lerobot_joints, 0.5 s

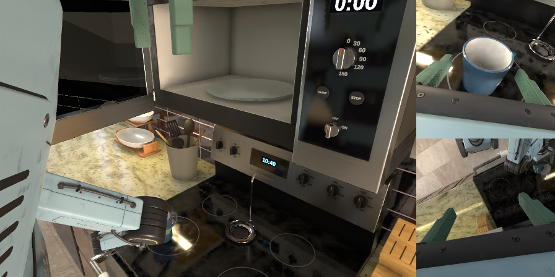R joints 159 -5 -112 58 -19 108 -119, 287 53 729, 0 0 -100, 0 100 0, 110. L joints 59 -8 132 95 25 -82 54, 395 497 76, 88 31 -35, 33 -94 -1, 110. Torso joints 545. Camera 147 -283 749, 48 78 -39, 85 -53 -2
{"right_j1.pos": 158.8, "right_j2.pos": -5.3, "right_j3.pos": -112.0, "right_j4.pos": 57.6, "right_j5.pos": -18.6, "right_j6.pos": 108.3, "right_j7.pos": -119.1, "right_grip.pos": 100, "left_j1.pos": 58.6, "left_j2.pos": -8.3, "left_j3.pos": 132.3, "left_j4.pos": 94.8, "left_j5.pos": 25.3, "left_j6.pos": -81.8, "left_j7.pos": 54.4, "left_grip.pos": 100, "t1.pos": 545.0}

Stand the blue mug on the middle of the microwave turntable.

{"right_j1.pos": 158.8, "right_j2.pos": -5.3, "right_j3.pos": -112.1, "right_j4.pos": 57.7, "right_j5.pos": -18.6, "right_j6.pos": 108.3, "right_j7.pos": -119.1, "right_grip.pos": 100, "left_j1.pos": 54.8, "left_j2.pos": -7.5, "left_j3.pos": 128.1, "left_j4.pos": 84.4, "left_j5.pos": 27.7, "left_j6.pos": -73.4, "left_j7.pos": 54.4, "left_grip.pos": 100, "t1.pos": 545.2}
